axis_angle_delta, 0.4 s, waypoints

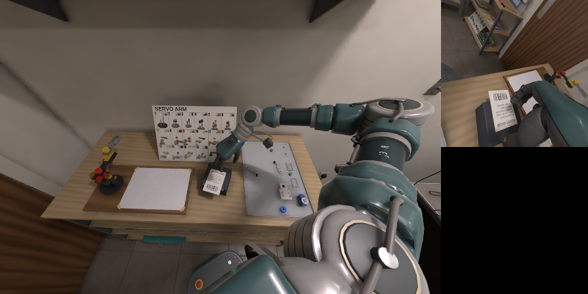R 399 -230 175, 1 2 -100, -5 100 2, 54, tips 15 12 125, 24 81 125, 6 82 126, -10 41 66, -22 39 59. Base. Head -29 50. Camera 120 -43 690, 56 -31 -77, -49 -87 0

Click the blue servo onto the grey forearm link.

position: -10.4 -10.6 -2.5; rotation: 0.00 0.02 1.00 23.9; thumb: 0.0 0.0 0.0; index: 0.0 0.0 0.0; middle: 0.0 0.0 0.0; ring: 0.0 0.0 -0.1; little: 0.0 0.0 0.0
base: 0.0 0.0 0.0
head: 0.1 0.0
